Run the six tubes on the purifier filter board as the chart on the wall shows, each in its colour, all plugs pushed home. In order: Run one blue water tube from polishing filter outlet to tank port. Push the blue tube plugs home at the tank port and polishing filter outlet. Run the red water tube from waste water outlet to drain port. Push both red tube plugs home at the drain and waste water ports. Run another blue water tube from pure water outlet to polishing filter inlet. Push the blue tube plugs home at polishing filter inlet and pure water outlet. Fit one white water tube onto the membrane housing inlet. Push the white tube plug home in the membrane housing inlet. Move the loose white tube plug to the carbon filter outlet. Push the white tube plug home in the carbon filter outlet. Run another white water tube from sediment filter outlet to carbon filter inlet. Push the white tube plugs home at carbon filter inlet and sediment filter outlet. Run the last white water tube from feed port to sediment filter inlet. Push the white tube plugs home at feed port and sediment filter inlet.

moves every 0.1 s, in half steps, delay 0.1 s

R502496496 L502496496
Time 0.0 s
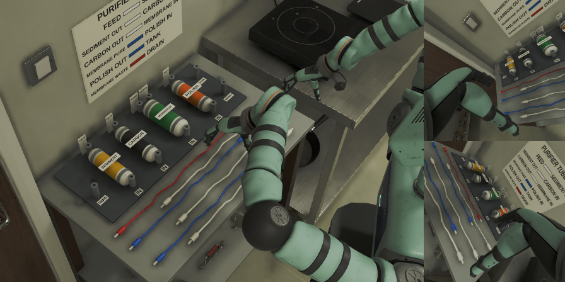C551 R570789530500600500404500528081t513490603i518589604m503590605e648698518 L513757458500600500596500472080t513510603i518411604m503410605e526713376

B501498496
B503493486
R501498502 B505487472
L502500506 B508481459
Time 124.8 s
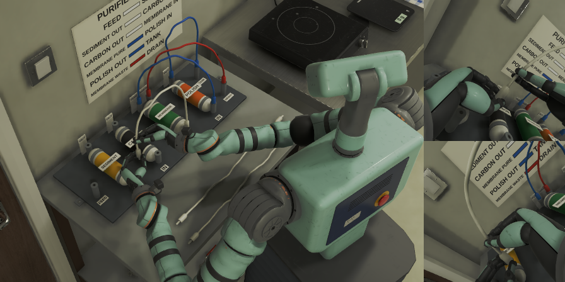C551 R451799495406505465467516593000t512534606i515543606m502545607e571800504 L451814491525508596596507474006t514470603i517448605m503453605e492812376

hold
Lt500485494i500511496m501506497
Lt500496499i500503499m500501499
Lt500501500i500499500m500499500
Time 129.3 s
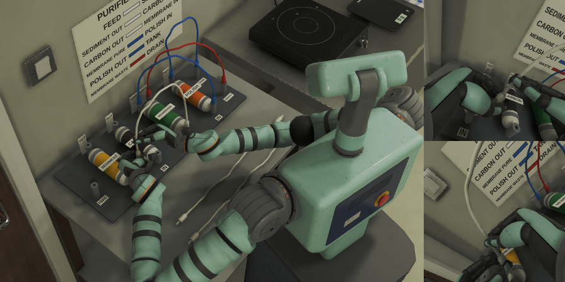C551 R451799495406505465467516593000t512534606i515543606m502544607e571800504 L450810490526543586596485478016t513475605i518445605m504446605e470790373

Lt499495500i500504500m500505500
Lt499500500i500504500m500501500
Lt500500499i500504500
Lt500493498i500502499m500503499
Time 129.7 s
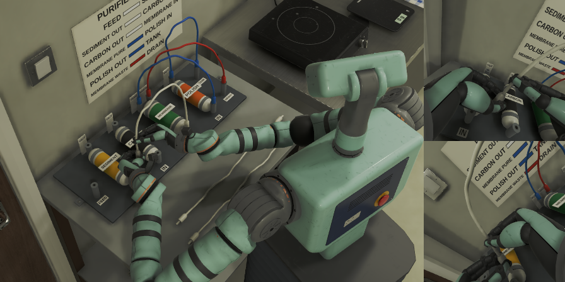C551 R451799495406505466467516593000t512534606i515543606m502544607e571800504 L450810490526543587596485478013t513474605i518449605m504448606e470790373

Lt501487496i499504498m500504498
Lt501484495i499506497m500505498
Lm500505498
Lt501487496
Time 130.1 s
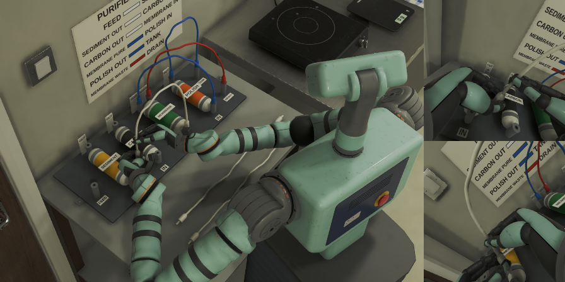C551 R451799495406505466467516593000t512534606i515543606m502544607e571800504 L450810490526543587596485478010t513472604i517449605m504449605e470790373

hold
hold
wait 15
Rt502522492m502489495
Rt501515495i501491497m501494496
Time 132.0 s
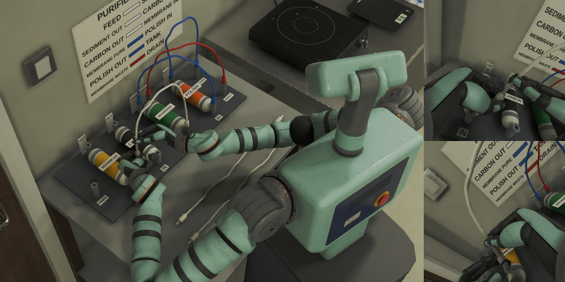C551 R451799495406505466467516593000t513534606i515543606m503544607e571800504 L450810490526543587596485478010t513472604i517449605m503449605e470790373

Rt500500499i502504500m500504498
Rt500488499i502513500m500513499
Rt500486498i502517500m500514498
Rt500488497i501516498
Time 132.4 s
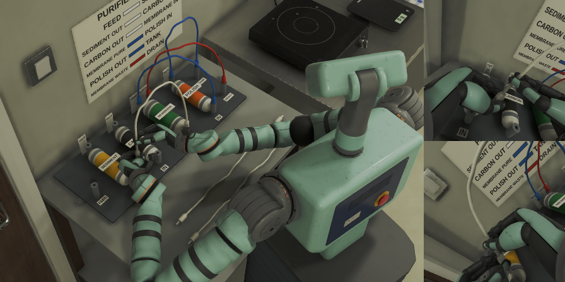C551 R451799495406505466467516593014t513526605i518552606m503554606e571800504 L450810490526543586596485478010t513471604i517449605m503449605e470790373

Rt500493499i500507499
Rt500498500i500500499m500501500
hold
Ri500498500
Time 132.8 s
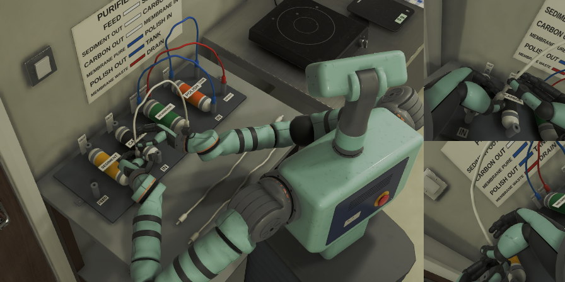C551 R451799495406505465467516593026t513520604i518559605m503558605e571800504 L450810489526543587596485478010t513471604i517449605m503449605e470790373

hold
R517496503
R536496509e523512525
R561500513504496499500e547516548 L504496499
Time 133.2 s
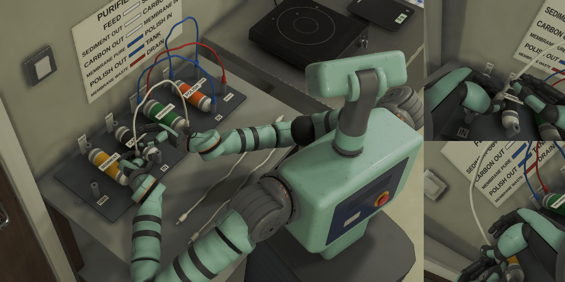C551 R454799496406505466467516593025t513520604i518558605m503558605e574802506 L450810489526543587596485478010t513471604i517449605m503449605e470790373

R583506516508490497500e570532546 Lt500488496m500506497
R592512518508484494500e586540534
R592518518513480493500e588530540 L503496500
R590522522517478493500e587510553 L495496514504496502500
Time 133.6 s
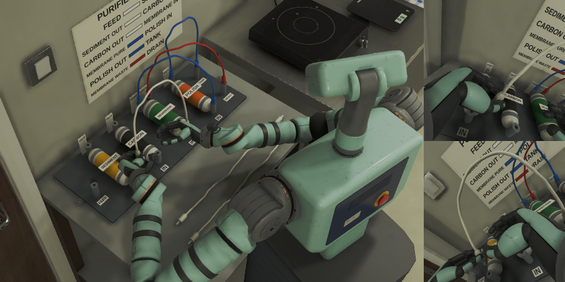C551 R473802499411512457458511590025t513520604i518558605m503558605e591809516 L451810490526543587596485478010t513471604i517449605m503449605e470790373

R585526530516478491500e586494561 L486496532508492504500
R578530543514478492500e579472571 L477494551511490505500
R572532552514476492500 L473494561512488506500
R567534558516476491500 L469494567512486506500
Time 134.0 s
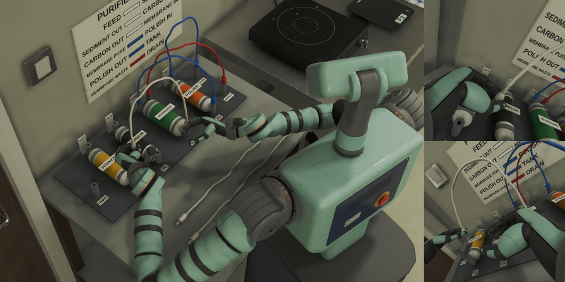C551 R490810507420524445444504583025t513520604i518558605m503558605e609804531 L445809500519537591598490484010t513471604i517449605m503449605e472800384

R562532562516478491500 L469494567514486505500
R550526553511482492500 L471496565515486507500e518540580
R535518539508488494500 L470498564513486508500
R521508522 L468500565512486506500
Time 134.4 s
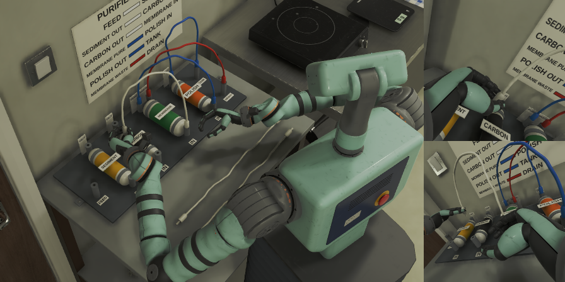C551 R501816519429533438434500575025t513520604i518558605m503558605e619793541 L438809515508528596600495493010t512471604i517449605m503449605e475808401

R507500507502496499500 L468502565512486506500
L468504565512488506500
R502496499500500500500 L468504565511488505500e524508588
L475502555510490503500e522502575
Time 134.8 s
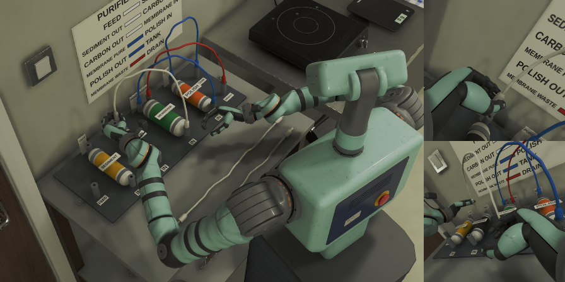C551 R502817520430534437433500574025t513520604i518558605m503558605e620791542 L430810530499520598600499501010t512471604i517449605m503449605e481812420

L484500539507492503500e520500559
L491500519504494502500e515500534
hold
hold
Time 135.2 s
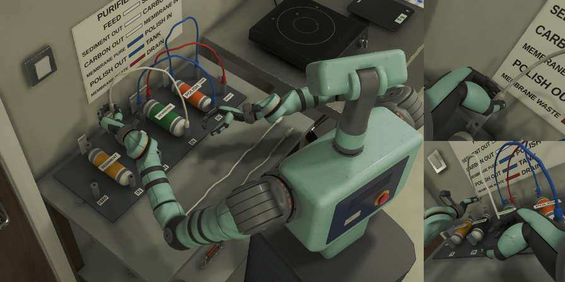C551 R502817520430534437433500574025t513520604i518558605m503558605e620791542 L427811536495517598600501505010t512471604i517449605m503449605e484812427

R500498497
L502496499
hold
hold
R500496497
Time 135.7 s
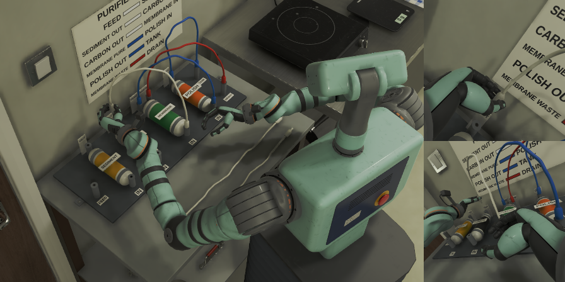C551 R502817520430534437433500574025t513520604i518558605m503558605e620791542 L427810536495517598600501505010t512471604i517449605m503449605e484812427

hold
hold
hold
L505518496
L506540495498500501500
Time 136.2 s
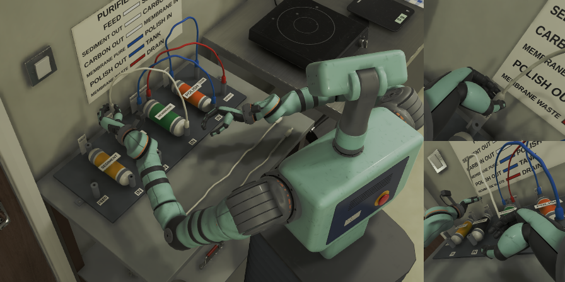C551 R502817519430534437433500574025t513520604i518558605m503558605e619791542 L427811536495516598600501505010t512471604i517449605m503449605e485813428

L504542495
L504536495
L503524498
L502512499
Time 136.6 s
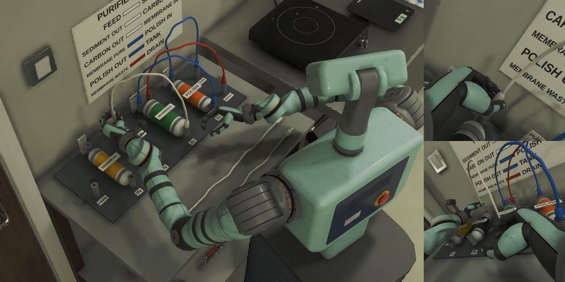C551 R502817519430534437433500574025t513520604i518558605m503558605e619791542 L428820535495517598600501505010t512471604i517449605m503449605e489815429

L502504499
L502502499
hold
L500500500
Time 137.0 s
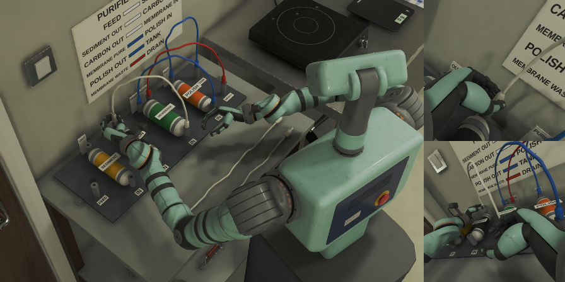C551 R502817519430534437433500574025t513520604i518558605m503558605e619791542 L428822535495517598600501505010t512471604i517449605m503449605e490815429

L500500497
R502498499 L504500495
L503502498
Lt499488497i500507498
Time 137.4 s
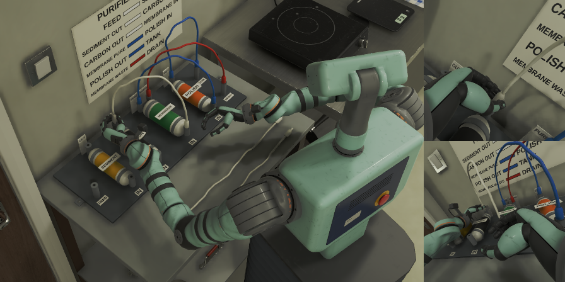C551 R502817519430534437433500574025t513520604i518558605m503558605e619791542 L428823535495517598600501505010t512471604i517449605m503448605e490815430

hold
hold
hold
hold
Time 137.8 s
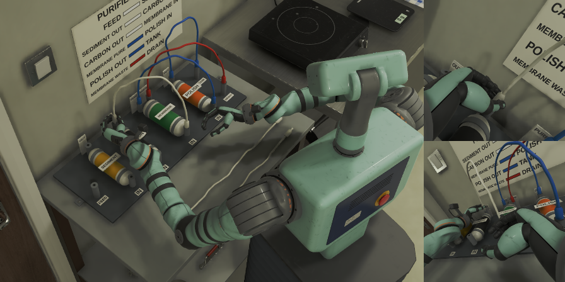C551 R502817519430534437433500574025t513520604i518558605m503558605e619791542 L428823535495517598600501505010t512471605i518449605m503448605e490815430

hold
L499502498t501481493i499511496m501509497
L498504501t502475489i499515494m501511496
L500504500t502474488i499516493
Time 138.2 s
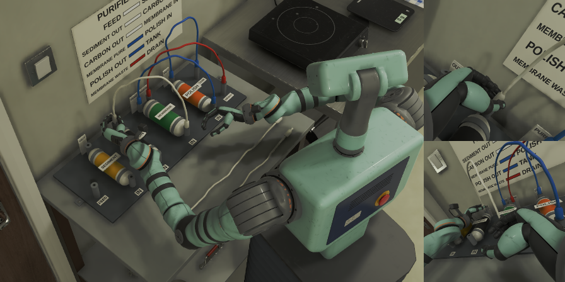C551 R502817519430534437433500574025t513520604i518558605m503558605e619791542 L428823535495517598600501505009t512471605i517449605m504449605e491815430

L504504495m500511495
L504506495
L502506499i500517493m500512495
L500506500499500498500
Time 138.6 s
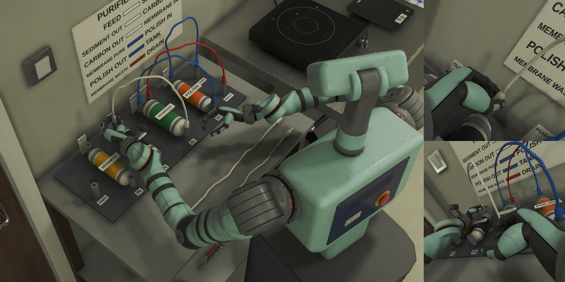C551 R502817519430534437433500574025t513520604i518558605m503558605e619791542 L428823535495517598600501505008t513470604i517449605m504449605e491816430

L500506500
L502504499
Li497515494
hold
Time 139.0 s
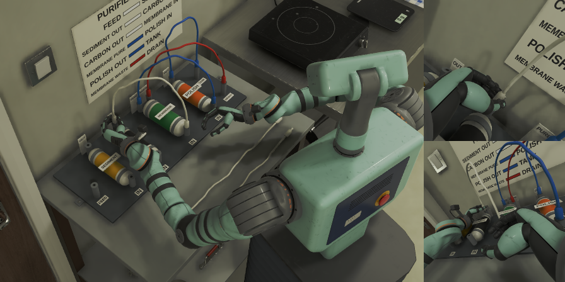C551 R502817519430534437433500574025t513520604i518558605m503558605e619791542 L428824535495517598600501505008t513471605i520450605m504449605e491816430

hold
hold
hold
L502500499t500485494i499510496m500507497
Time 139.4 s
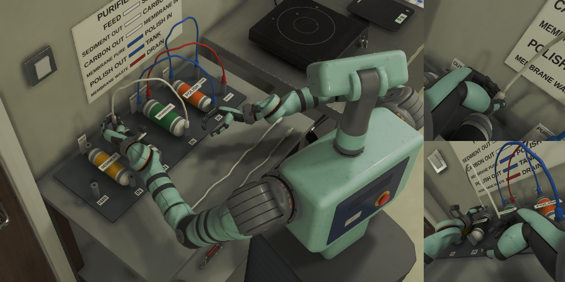C551 R502817519430534437433500574025t513520604i518558605m503558605e619791542 L428824535495517598600501505008t513470604i518449605m504449606e491815430

L502498499497500500500t500497499i500502499m500501499
L502492499490506503500t500501500i500499500m500499500
L500488500479514505500t500501500i500498500m500498500
L498484501470522507500t500501500i500498500m500498500
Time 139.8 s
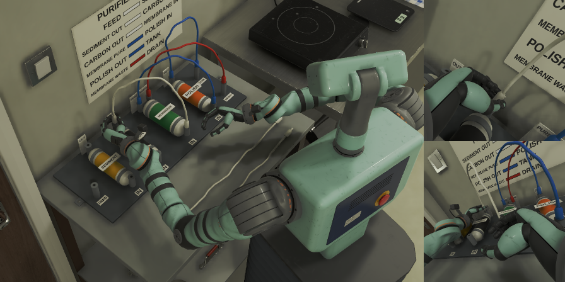C551 R502817519430534437433500574025t513520604i518558605m503558605e619792542 L428824535497523597600502502012t513472605i518448605m504447606e484813427

L499484498463526507500t500502500i500498500m500498500e393418468
L498484497460526506500t500508500i500493500m500494500e399404479
L499484498461526508500i500495500e415400495
L498484501461526508500
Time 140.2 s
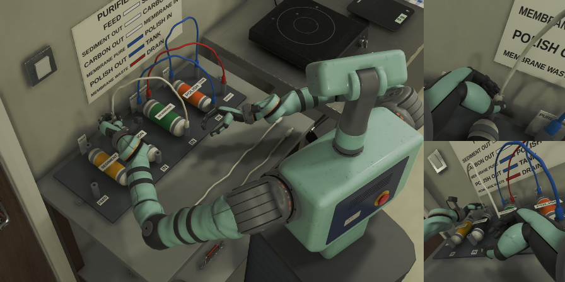C551 R502817519430534437433500574025t513520604i518558605m503558605e619791542 L428822535512548587598506483020t513477605i518444605m504443606e464794422

L498482501459526508500
L497482500459524508500
L497482500461524508500t500496500i500502501m500504500
L500484500467522506500t500495499i500501500m500502499
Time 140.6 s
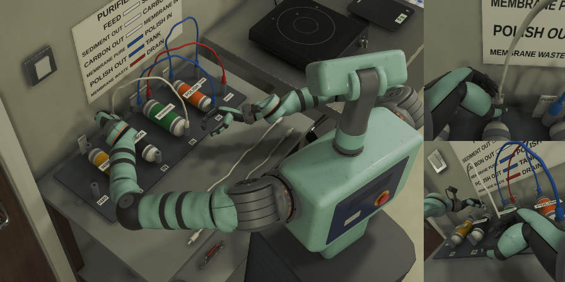C551 R502817519430534437433500574025t513520604i518558605m503558605e619791542 L427820535523572566593504464026t513480605i518442605m504441606e454773427

L501484502474518504500t501486497i499507498m500505498
L503488500484510502500t500496500i500505500m500505500
Lt500498500
Lt499501501i500502501m500504501
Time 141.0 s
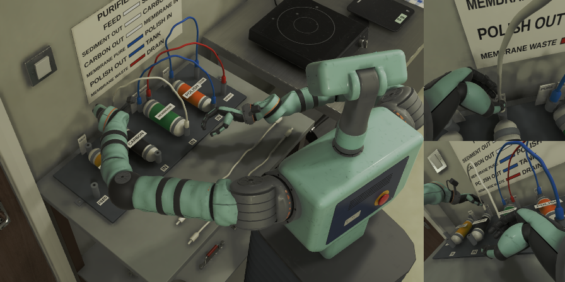C551 R502817519430534437433500574025t513520604i518558605m503558605e619791542 L427818535527582551589500454012t513471604i518447605m504446605e453766431

Lt500498501i500505500m500505500
Li500506500m500506500
Lt500496500i500506500m500506500
Lt500495500i500506500m500505500
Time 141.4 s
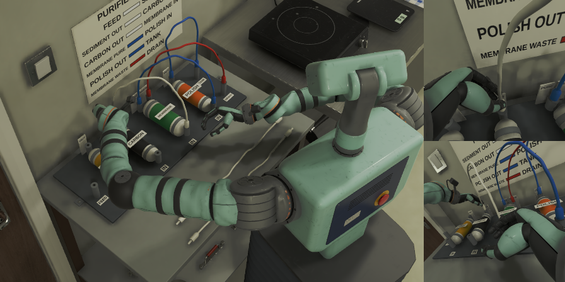C551 R502817519430534437433500574025t513520604i518558605m503558605e619791542 L427818535527582551589500454006t513471605i518452606m504452606e453766431

Lt500495500i500506500m500501500
L504498499t500494499i500507498
Lt500496499m500502499
Lt500488496i499508497m500505498
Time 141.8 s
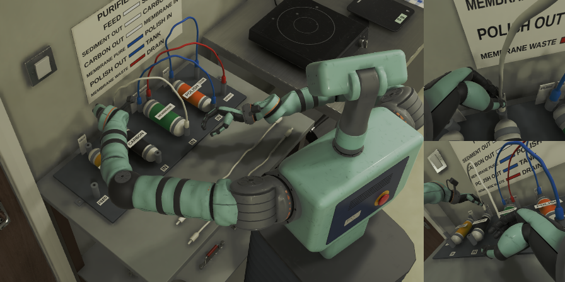C551 R502817519430534437433500574025t513520604i518558605m503558605e619791542 L427818535527582551589500454003t513471606i518456606m504454606e453766431

hold
L503506500
L503512500
L503518498
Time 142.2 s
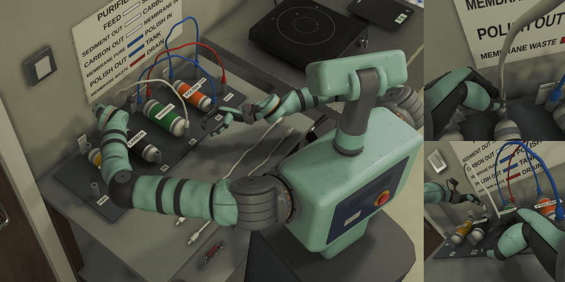C551 R502817519430534437433500574025t513520604i518558605m503558605e619791542 L427818535527582551589500454002t513471606i518457606m504455605e453766431

L504522499
L503526500
L501530502
hold
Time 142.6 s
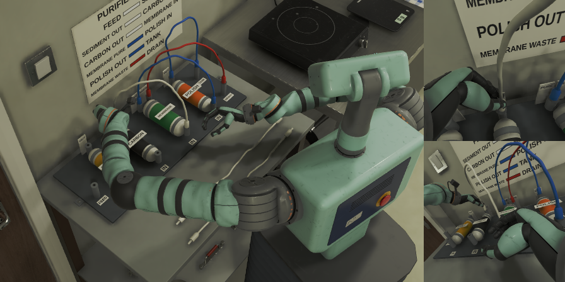C551 R502817519430534437433500574025t513520604i518558605m503558605e619791542 L427819535527581552589501454003t514472606i518457606m504454606e454768432

L502528499496502501500
hold
L500528500
hold
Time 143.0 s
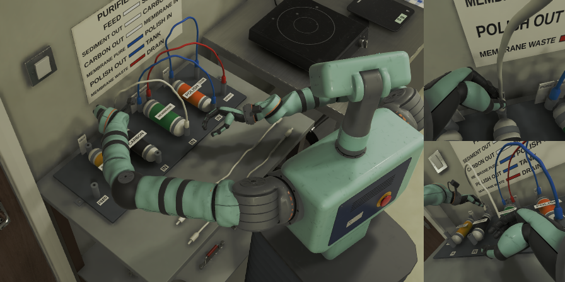C551 R502817519430534437433500574025t513520604i518558605m503558605e619791542 L427819535527581552588501453003t513472606i518458605m504454606e454768432

hold
L500522500
L500518500
L501518502
hold
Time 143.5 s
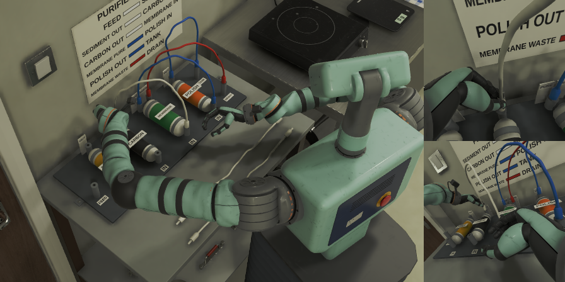C551 R502817519430534437433500574025t513520604i518558605m503558605e619791542 L427819535527581551588500453003t513472606i518458605m504455606e453767432

L500520500
L497520500
L498522497
L499522496
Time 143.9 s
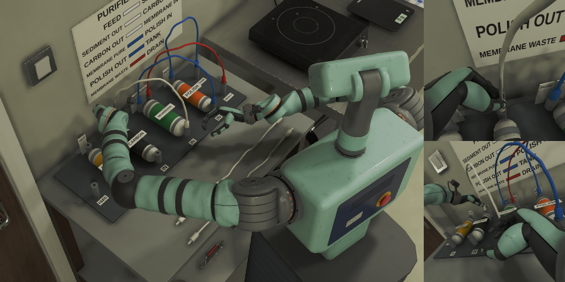C551 R502817519430534437433500574025t513520604i518558605m503558605e619791542 L427819535527581551588500453003t513472606i518458605m504455606e454767432

L503522498
L504524499
L503528500
L501532502
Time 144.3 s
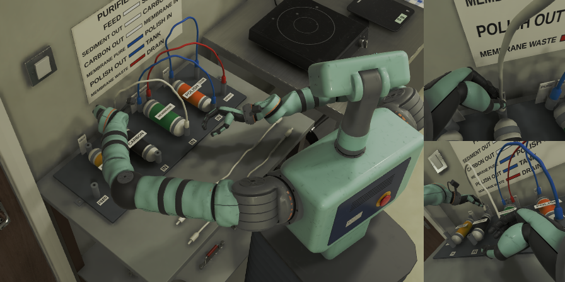C551 R502817519430534437433500574025t513520604i518558605m503558605e619791542 L427820535527581552588501453003t513472606i518458605m504455606e454768432

L500534500
L500536500
L500538500
hold
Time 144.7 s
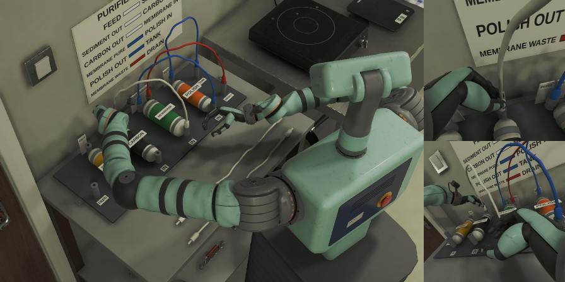C551 R503817519430534437433500574025t513520604i518558605m503558605e619791542 L427820535527581552588501453003t513472606i518458606m504454606e454768432

hold
L500532500
L500528500
L501526502
L502528503
L500528503
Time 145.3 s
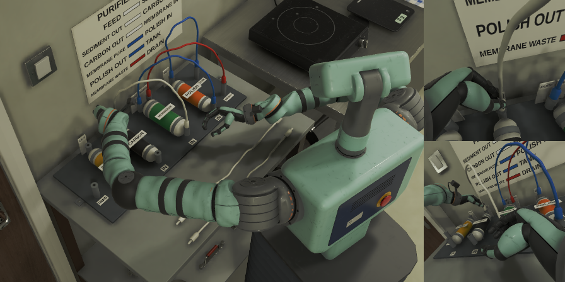C551 R502817519430534437433500574025t513520604i518558605m503558605e619791542 L427820535527581552588501453003t513472606i518458606m504454606e454768432

L497528500
L499530498
L499532496
R496500501 L500532497
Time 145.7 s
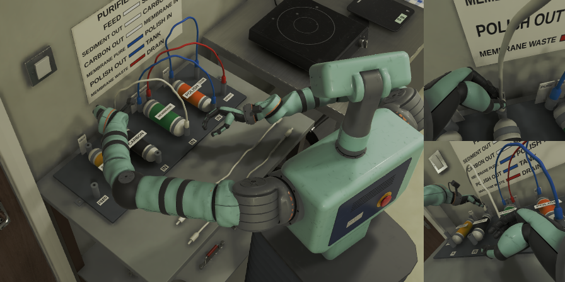C551 R502817519430534437433500574025t513520604i518558605m503558605e619791542 L427820535527581552588501453003t513472606i518458606m504454606e454768432

L504534499
L503536500
L500540503
L498542501
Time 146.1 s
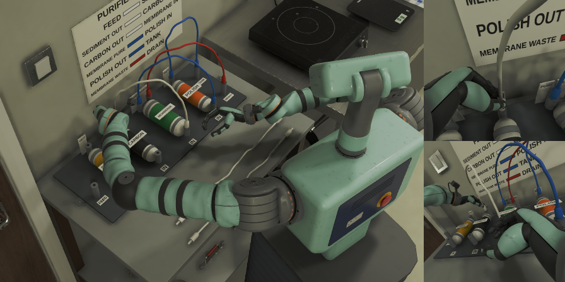C551 R502817519430534437433500574025t513520604i518558605m503558605e619791542 L427820535527581552588501453003t514471606i518457606m504454606e454768432

L500540500
Lt497484496i498510497m500506498
L501532502t497483495i498511496
hold
